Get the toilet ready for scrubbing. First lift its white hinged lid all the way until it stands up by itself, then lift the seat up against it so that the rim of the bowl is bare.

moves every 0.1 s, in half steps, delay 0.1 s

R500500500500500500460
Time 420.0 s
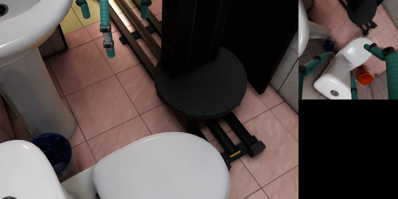C558 R480618373500600500588500547128e503497399

R503506497501498502460
R508516491503494503460
R515528484508490506460
R523538481511486509460
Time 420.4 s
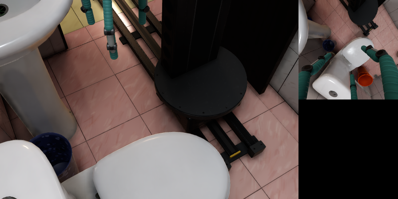C558 R481620372499600502587500549108e503498397

R533548480512482511460
R541556478513478512460
R550564481516474515460
R557568483517472517460
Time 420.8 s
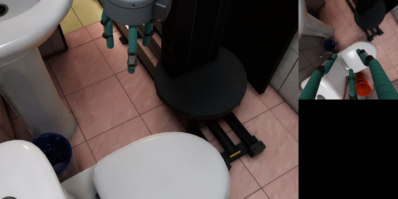C558 R488631367489599511579502561072e509504384

R566570488517470517460
R569570491516468515460
R571570497514468514460
R575572499512466514460
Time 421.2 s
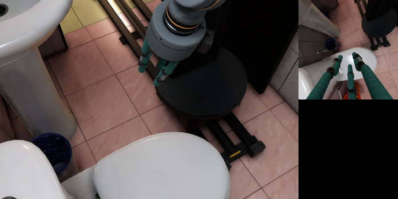C558 R502647365475595519563501578035e522517366

R579574501508464512500
R579574503503464510500
R579574506498464510500
R575572507493464511500
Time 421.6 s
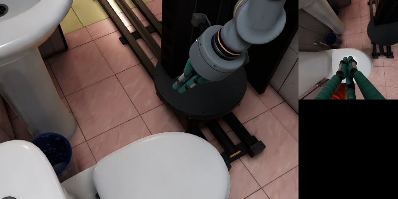C558 R519663365461591516540501592002e544535357

R572570507489464509500
R570568506488466508500
R566566507485466507500
R561564506482466510500
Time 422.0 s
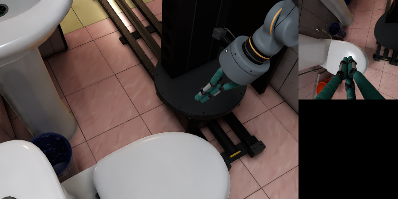C558 R534678366452588498514510598002e568552364

R556564507481468511500
R552564506481468511500
R551564504481468511500
R546566505479470513500
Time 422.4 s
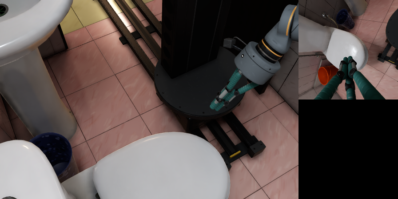C558 R546692368447581474489524596002e587571381

R538562504479474513500e547598592
R529558504482476513500
R523556502488482510500
R517552501494490505500
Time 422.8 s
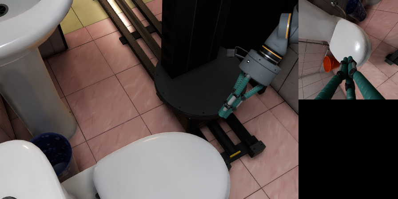C558 R553705369446570452468535588002e599593400

R513548502498496501500
R507542502
R501528502
hold
